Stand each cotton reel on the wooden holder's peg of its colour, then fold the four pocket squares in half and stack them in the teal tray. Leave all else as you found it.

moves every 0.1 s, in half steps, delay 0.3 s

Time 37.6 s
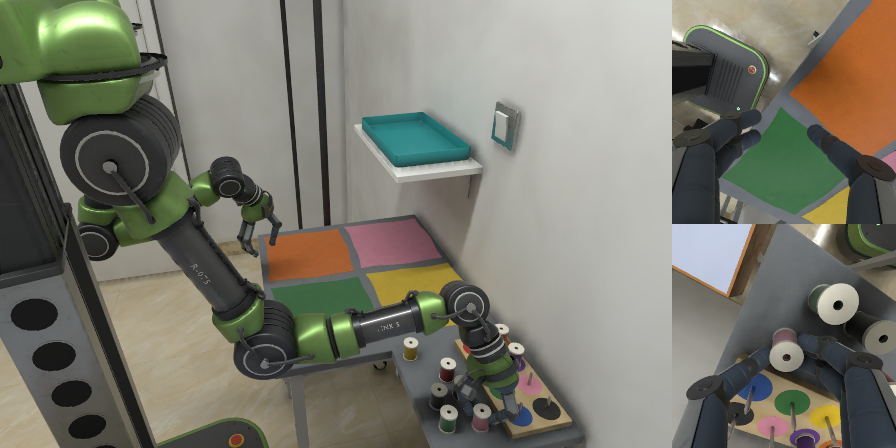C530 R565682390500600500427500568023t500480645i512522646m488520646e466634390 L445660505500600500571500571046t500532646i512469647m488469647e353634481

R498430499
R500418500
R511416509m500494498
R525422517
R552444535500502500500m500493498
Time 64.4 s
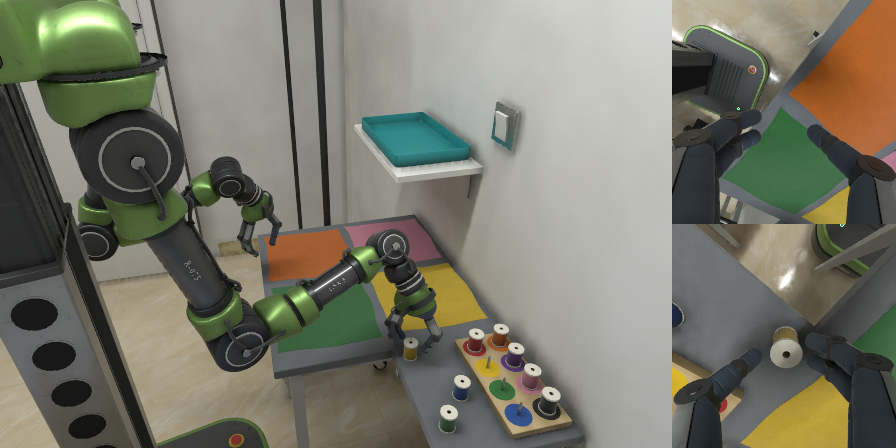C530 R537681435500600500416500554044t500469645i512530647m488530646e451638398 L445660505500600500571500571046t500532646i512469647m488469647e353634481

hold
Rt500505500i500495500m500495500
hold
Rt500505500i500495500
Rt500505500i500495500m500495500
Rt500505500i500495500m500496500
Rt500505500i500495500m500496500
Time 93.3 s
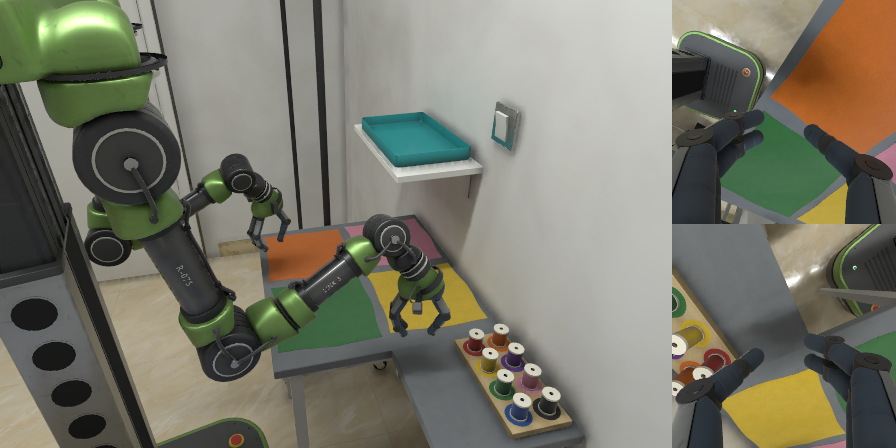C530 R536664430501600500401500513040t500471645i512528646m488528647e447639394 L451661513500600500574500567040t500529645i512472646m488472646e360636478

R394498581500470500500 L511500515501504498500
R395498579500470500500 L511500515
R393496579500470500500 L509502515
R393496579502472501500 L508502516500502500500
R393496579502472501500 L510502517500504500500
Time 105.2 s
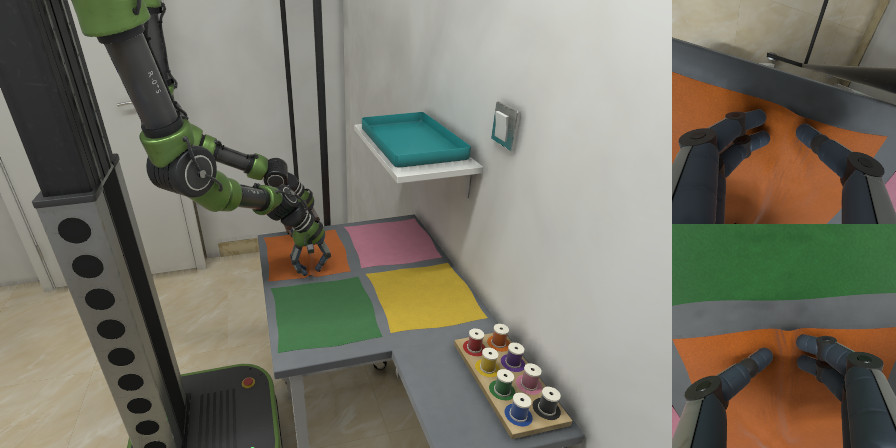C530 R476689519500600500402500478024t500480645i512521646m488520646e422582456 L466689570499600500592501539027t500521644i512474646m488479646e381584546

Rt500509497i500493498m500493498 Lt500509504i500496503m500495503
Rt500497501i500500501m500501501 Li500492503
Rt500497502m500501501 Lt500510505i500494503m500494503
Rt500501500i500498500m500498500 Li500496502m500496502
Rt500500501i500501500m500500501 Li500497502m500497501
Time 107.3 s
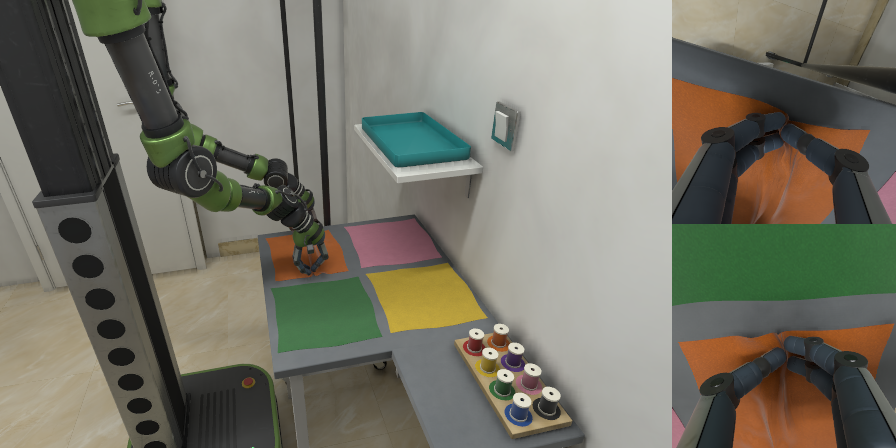C530 R476689519500600500402500479000t500493642i512509644m488509645e422582455 L466689570500600500592500539000t500506641i512493644m488493644e381584547

Lm500510495
Lt500487494m500511495
R499498497 L498498499
R499496497 L498494499
R499490497 L498490499i500511495
R500482500 L498484499
R500476500 L498478499m500512495
R498474499 L498474499
R498472499 L498470499
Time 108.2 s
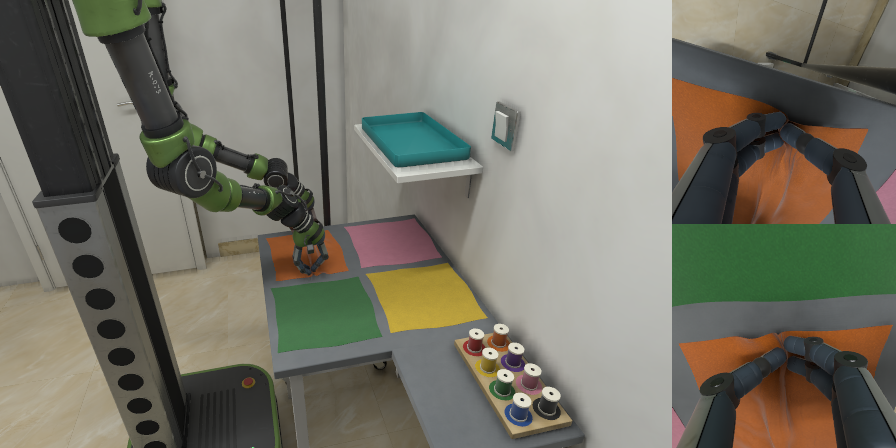C530 R476689519500600500402500479000t500494642i512508644m488509645e421583455 L466688570500600500592500539000t500505642i512493644m488494644e380584546

R499472497 L498470499
R498472499 L499472497
R498476499 L498476499t500487493i500511495
R498480499 L501482498
L500486500
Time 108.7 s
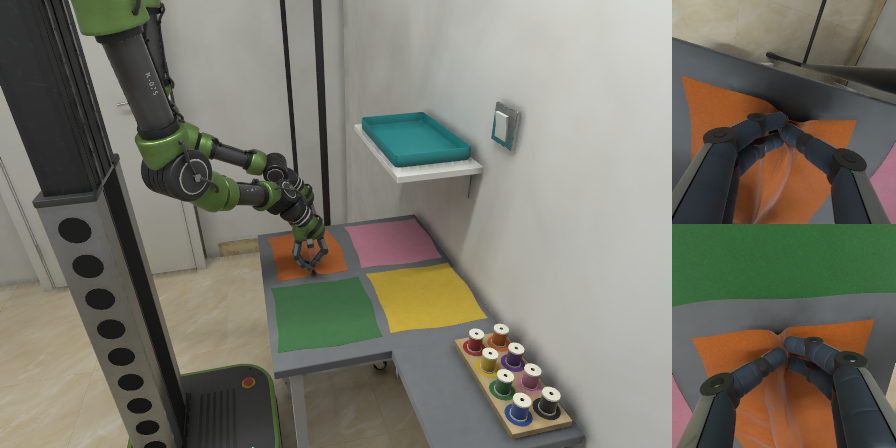C530 R476684519500600500402500478000t500494642i512508644m488509645e420583452 L466684570500600500592500539000t500505642i512493644m488494645e378583546

R499492497
hold
hold
hold
L498500499
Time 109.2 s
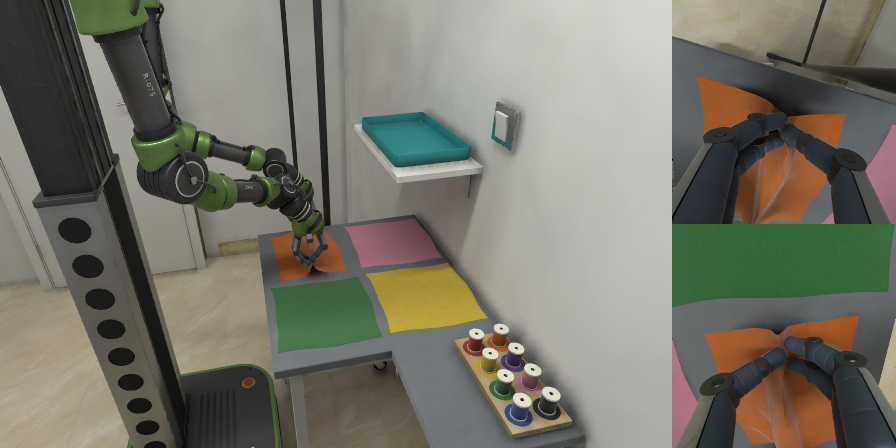C530 R476680519500600500402500479000t500494642i512508644m488509645e418583450 L466680570500600500592500539000t500505642i512494644m488494645e376583545

R498500499 L500504500
R498504499 L501508498
R498506499 L503514499500502500500
R500508500 L503518499
R500508500 L503524499500504500500
R498510499 L503524499
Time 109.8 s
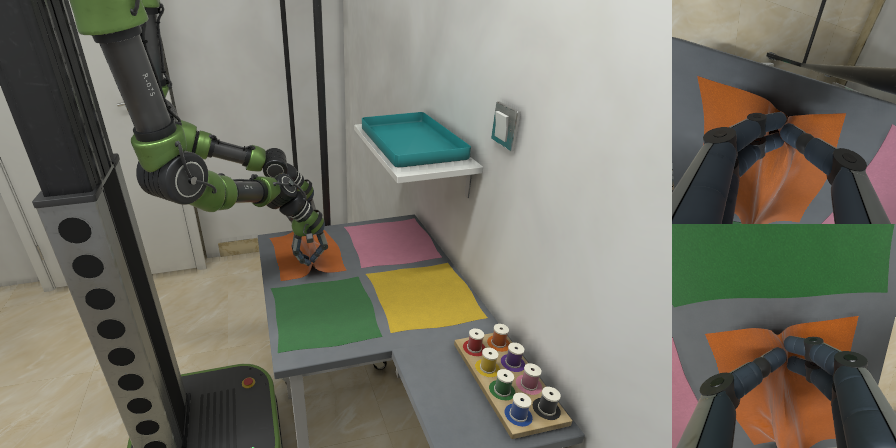C530 R476680519500600500402500479000t500494642i512508644m488509645e418583450 L466681570500600500592500539000t500505642i512494644m488494645e376583545

R498510499 L503526499
R496510498 L503524499500502500500
R498508499 L503522499501502498500
R498506499 L501516498
L498512499500502500500
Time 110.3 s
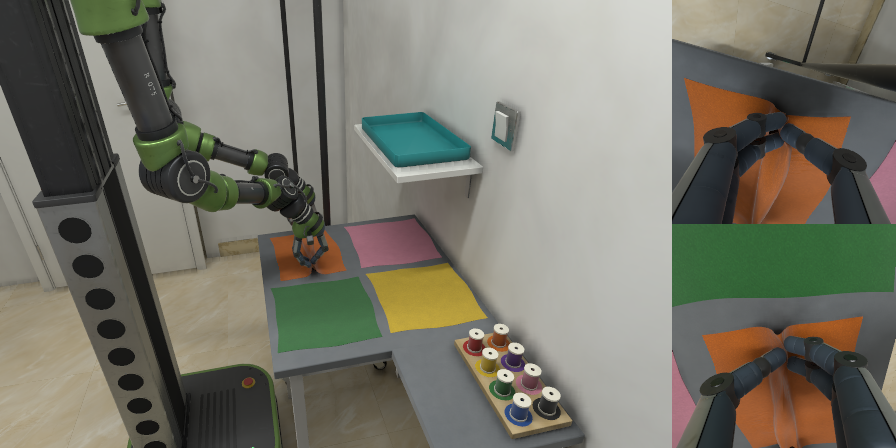C530 R476682519500600500402500479000t500494642i512508644m488509645e419583451 L467685570500600500593500538000t500505642i512494644m488494645e379584546

L498510499
hold
R498500499
hold
hold
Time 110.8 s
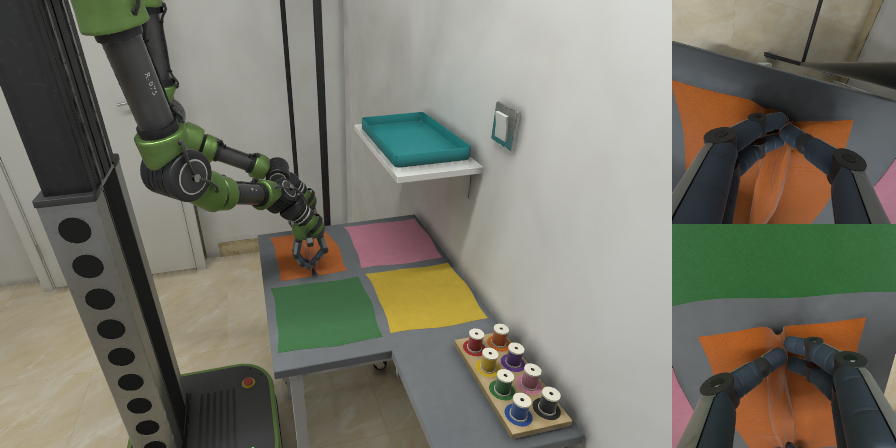C530 R476684519500600500402500479000t500494642i512508644m488509645e420583452 L468688570500600500593500536000t500505642i512494644m488494645e382584547

hold
Lt500488494i500510496m500511495
Lt500494497i500504498m500505497
Lt500507502i500493501m500494501
Lt500516503i500486502m500486502
Lt500518504i500485503m500485502
Lt500516503i500488502m500486502
Lt500512502i500491501m500489501
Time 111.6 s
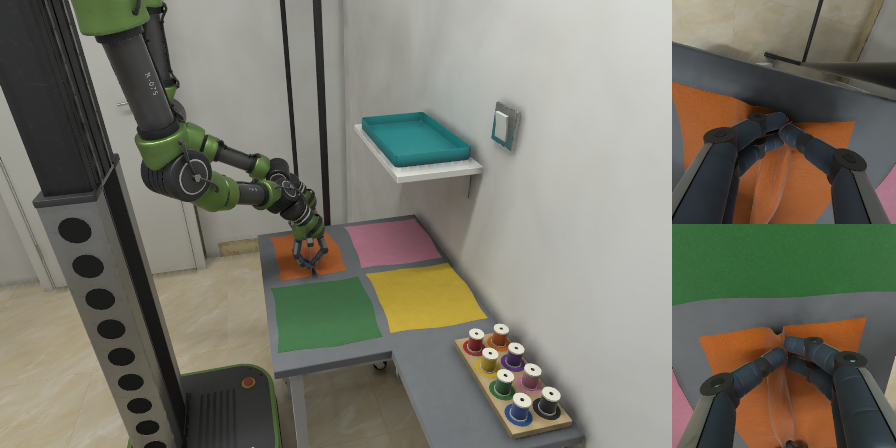C530 R476684519500600500402500479000t500494642i512508644m488509645e420583452 L467689570500600500593500536000t500505642i512493644m488493645e382584547

Lt500510502i500492501m500492501
Lm500494501
Lt500504501i500497501m500497501
Lt500497500i500503500m500503500
Lt500492498i500507499m500507499
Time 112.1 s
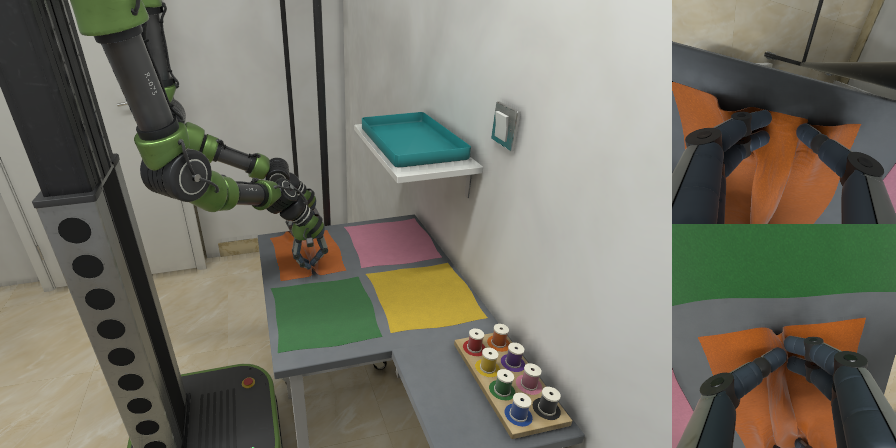C530 R476684519500600500402500479000t500494642i512508644m488509645e420583452 L467688570500600500593500536027t500522645i512478646m488477646e382584547

Lt500488496i500510497m500510497
Lt500491497i500509498m500509498
Lt500497499m500505499
Lt500501502i500501501
Lt500503502i500500501m500499501
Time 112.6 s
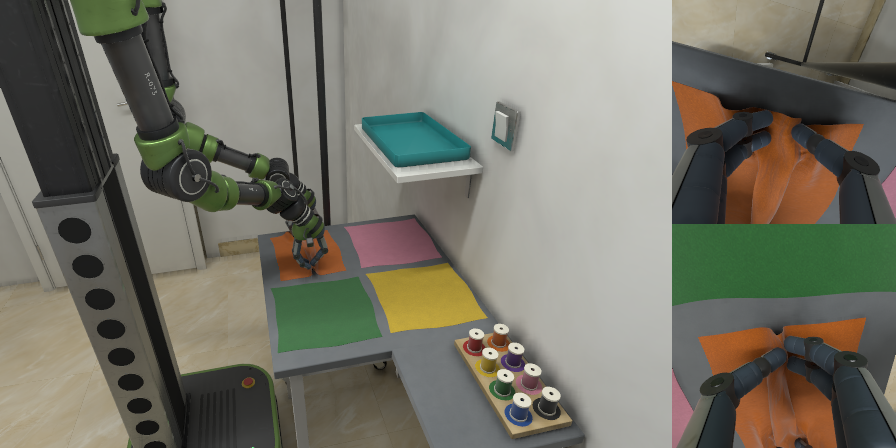C530 R476684519500600500402500479000t500494642i512508644m488509645e420583452 L467689570500600500593501536014t500514643i512483645m488483645e382584547

L499498497t500503502i500499501
L501498498m500499501
hold
Lt500502501i500499501m500499501
Lt500502501
Li500499501
hold
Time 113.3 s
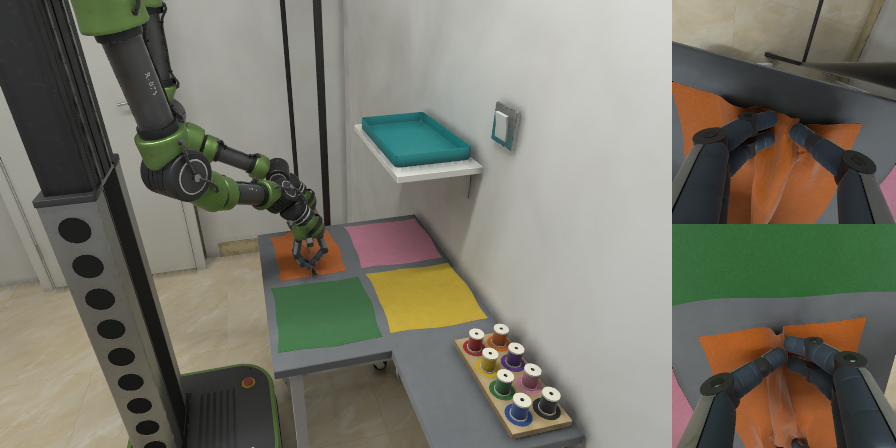C530 R476684519500600500402500479000t500494642i512508644m488509645e420583452 L468689570500600500593500536013t500515644i512485645m488484646e382584547

hold
L496498498
L496496498
L496492498
L496486498
L494480498
L494478498t500505500i500496500m500497500
L493478497t500506500i500495500m500496500
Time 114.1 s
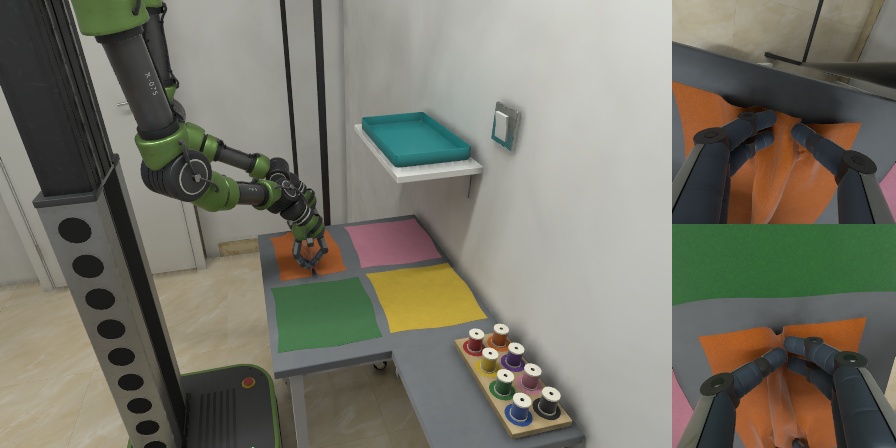C530 R476684519500600500402500479000t500494642i512508644m488509645e420583452 L467688570500600500593500536015t500516645i512484646m488483646e382584547

L494480498
L496484498
L496488498
hold
hold
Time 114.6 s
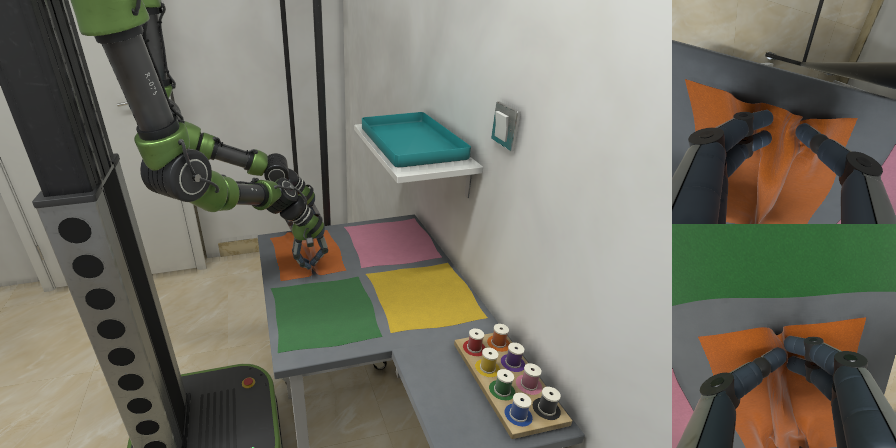C530 R476684519500600500402500479000t500494642i512508644m488509645e420583452 L467685569500600500593500536024t500521645i512480647m488480646e379584546

hold
hold
L503498499t500496500i500505500m500504500
L506498500
L514498504i500505500m500504500
L522496505t500496500i500505500m500505500
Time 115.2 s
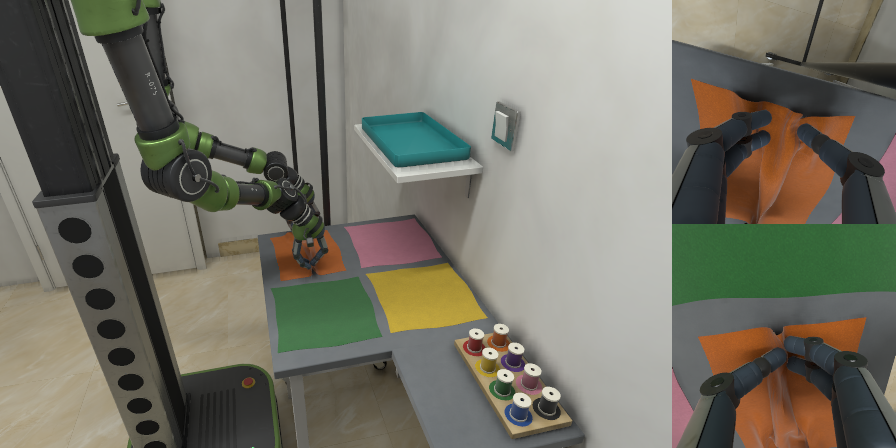C530 R476684519500600500402500479000t500494642i512508644m488509645e420583452 L466683569500600500593500536026t500522645i512479647m488479646e378583546

L529496508t500496500i500505500
L536496508501498498500i500505500m500505500
L536496508t500496500i500505500m500505500
L537496509t500496500i500505500m500505500
L536496508500498500500i500505500m500505500
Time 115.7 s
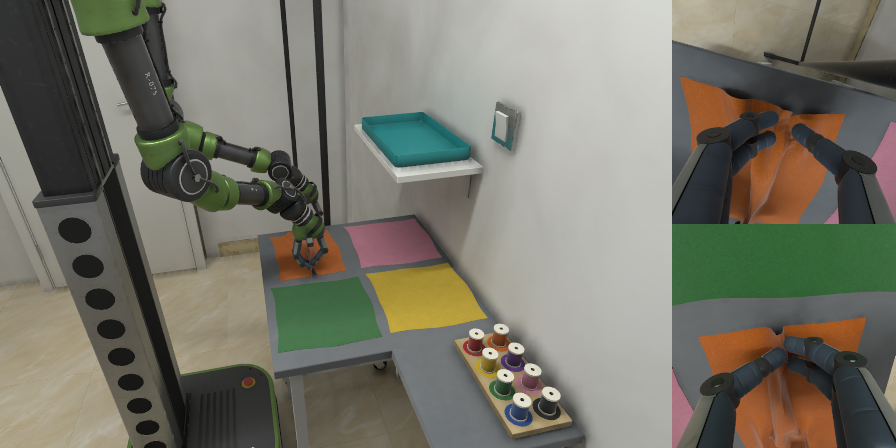C530 R476684519500600500402500479000t500494642i512508644m488509645e420583452 L470683570500600500593500536012t500516645i512487647m488486646e380584546

L532500507t500496501i500505500m500505500
L530502506t500496501i500504500m500505500
L528504505t500496500m500504500
L527504507t500499500m500501500
L526506506t500494497i500505498m500505498
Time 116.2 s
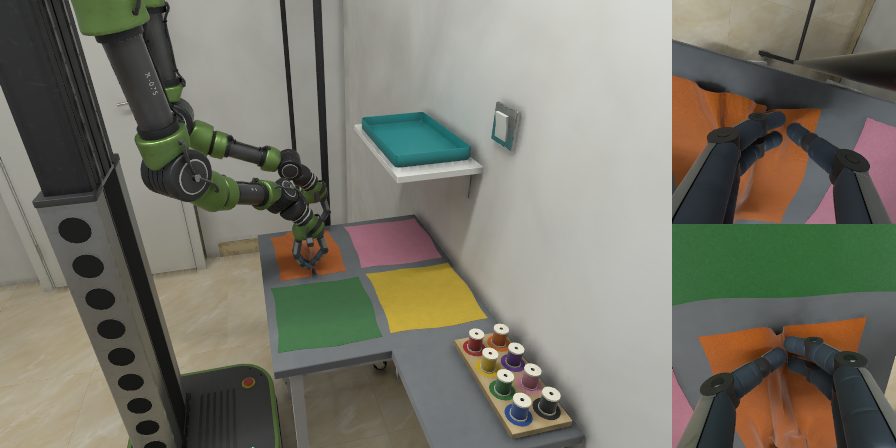C530 R476684519500600500402500479000t500494642i512508644m488509645e420583452 L477683572500600500593500538002t500511645i512493647m488492647e387584548

L524508506t500487493i500510495m500510495
L518512503t500481489i500515492m500515492
L510516502t500485492i500513494m500512494
L504518500t500492497i500507497m500506498
L500520500t500499500i500502499m500501500
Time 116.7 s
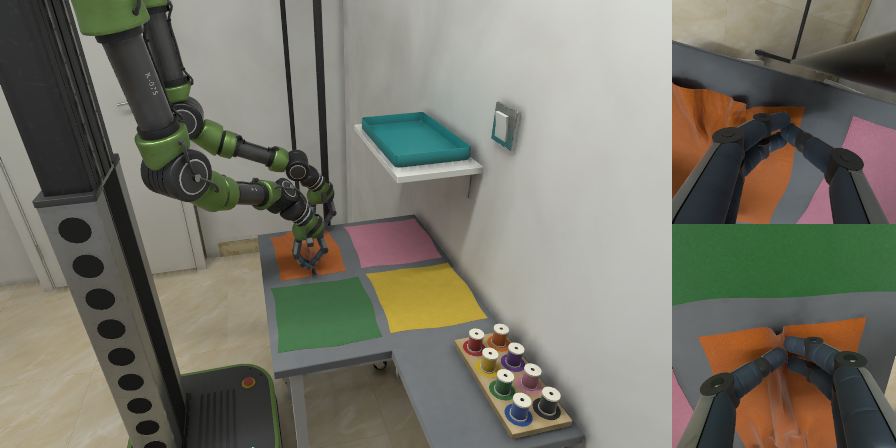C530 R476684519500600500402500479000t500494642i512508644m488509645e420583452 L482684574500600500593500538000t500505644i512498646m488498645e393584550

L500516500t500502501i500499500m500498501
L498514499
hold
hold
Lt500497499i500504499m500503499
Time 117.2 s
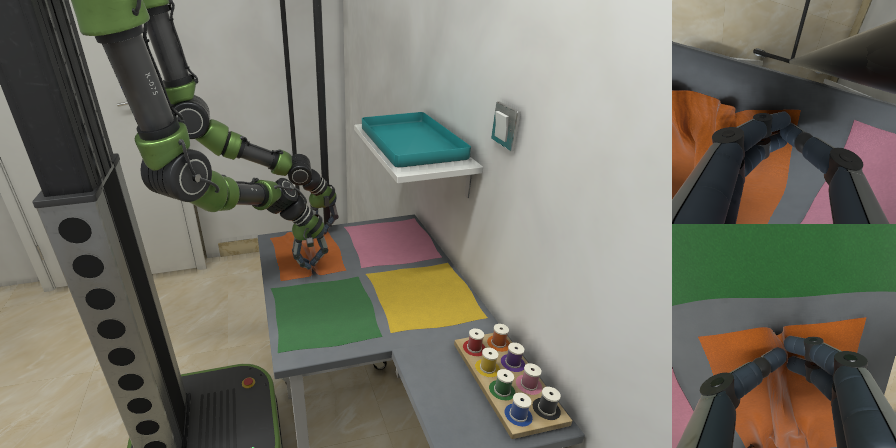C530 R476684519500600500402500479000t500494642i512508644m488509645e420583452 L484688574500600500593500538000t500505644i512498646m488497646e397584550

Lt500489495i500510496m500509496
Lt500482490i500515492m500514492
hold
Lm500513493
hold
Lt500486492i500513493m500512494
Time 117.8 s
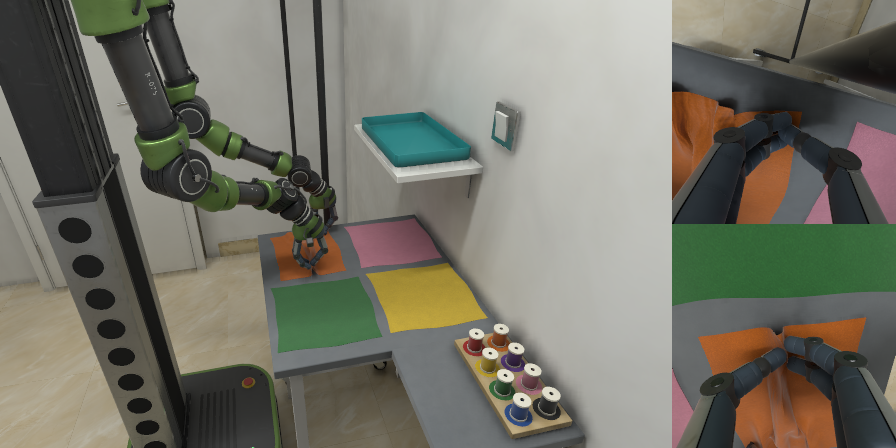C530 R476684519500600500402500479000t500494642i512508644m488509645e420583452 L484689574500600500593500538000t500502643i512499645m488499645e398584551

L501500498
L504500500
R500500500 L508500501
L514498502
L518498503
R500502500 L523498503
R502502501 L522500505
L522500505
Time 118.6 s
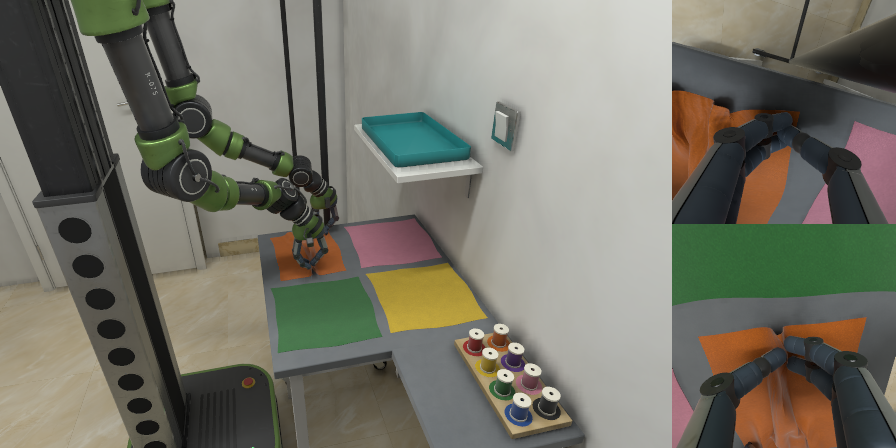C530 R476684519500600500402500479000t500494642i512508644m488509645e420583452 L485689574500600500593500538000t500502642i512499645m488499645e399583551

R499502502 L524498504
R499502502 L524498504
L524498504
L524498506
R500500500 L518498503
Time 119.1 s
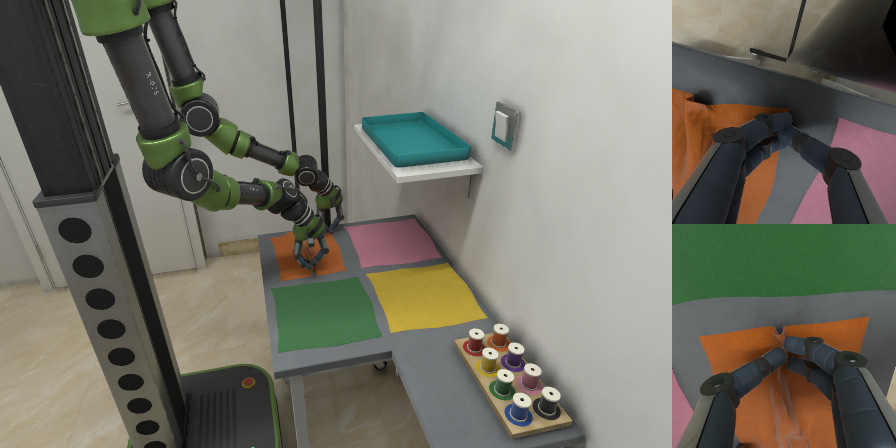C530 R476684519500600500402500479000t500494642i512508644m488509645e420583453 L489689575500600500593500538000t500502642i512499645m488499645e404583552

R500500500
L506498500
hold
hold
hold
